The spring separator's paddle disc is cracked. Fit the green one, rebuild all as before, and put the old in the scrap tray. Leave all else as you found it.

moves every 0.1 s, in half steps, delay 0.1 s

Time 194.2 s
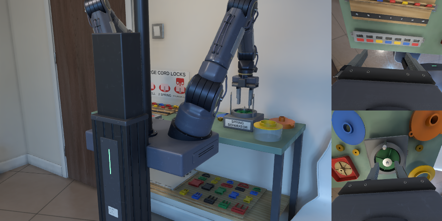C513 R587572616500600501581501442044e566469555 L445553679500600500581500441110e426463610

R428474564
R425492565
R425504565
R425510567
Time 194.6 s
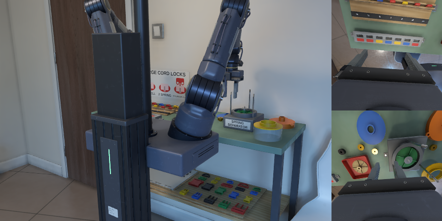C513 R571568630500600500581500442041e561469562 L445554679500600500581500441110e426463610

R428514564
R428518564
R427524566
R430530563
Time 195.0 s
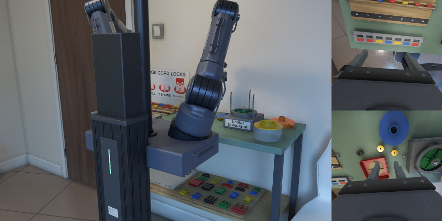C513 R555572645500600500581500442041e555473575 L445554679500600500581500441110e426463610

R431536561
R434542560
R441552552
R454558542
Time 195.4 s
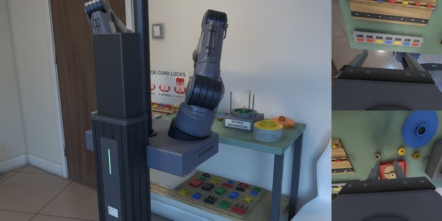C513 R540581659500600500581500442041e547482590 L445554679500600500581500441110e426463610

R471552525
R488540508
R498518499
hold
